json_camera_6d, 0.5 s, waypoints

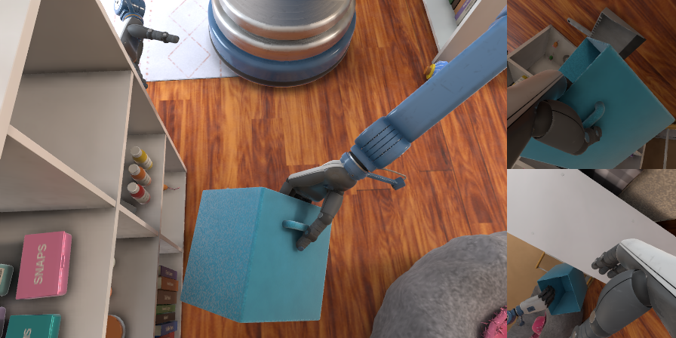R -293 -335 1009, 81 50 -30, -57 79 -24, 136, tips 21 -15 175, 30 148 177, 6 149 178, -18 150 173, -40 147 146. L 101 160 751, -42 90 -14, 56 13 -82, 0, tips 22 -56 175, 29 -78 176, 6 -77 177, -18 -76 172, -38 -81 155. Camera 1195, 0 -37 -93
{"right": {"position": [-0.293, -0.335, 1.009], "rotation": [-0.118, -0.367, -0.923, -0.570, 0.786, -0.240], "gripper": 0.136, "thumb": [0.021, -0.015, 0.175], "index": [0.030, 0.148, 0.177], "middle": [0.006, 0.149, 0.178], "ring": [-0.018, 0.150, 0.173], "little": [-0.040, 0.147, 0.146]}, "left": {"position": [0.101, 0.160, 0.751], "rotation": [0.715, 0.418, 0.561, 0.563, 0.132, -0.816], "gripper": 0.000, "thumb": [0.022, -0.056, 0.175], "index": [0.029, -0.078, 0.176], "middle": [0.006, -0.077, 0.177], "ring": [-0.018, -0.076, 0.172], "little": [-0.038, -0.081, 0.155]}}

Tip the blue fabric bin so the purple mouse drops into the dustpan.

{"right": {"position": [-0.293, -0.335, 1.009], "rotation": [-0.120, -0.368, -0.922, -0.569, 0.786, -0.240], "gripper": 0.136, "thumb": [0.021, -0.015, 0.175], "index": [0.030, 0.148, 0.177], "middle": [0.006, 0.149, 0.178], "ring": [-0.018, 0.150, 0.173], "little": [-0.040, 0.147, 0.146]}, "left": {"position": [0.090, 0.188, 0.806], "rotation": [0.668, 0.600, 0.441, 0.635, -0.149, -0.758], "gripper": 0.000, "thumb": [0.021, -0.067, 0.172], "index": [0.029, -0.071, 0.173], "middle": [0.006, -0.074, 0.176], "ring": [-0.017, -0.072, 0.170], "little": [-0.037, -0.079, 0.154]}}
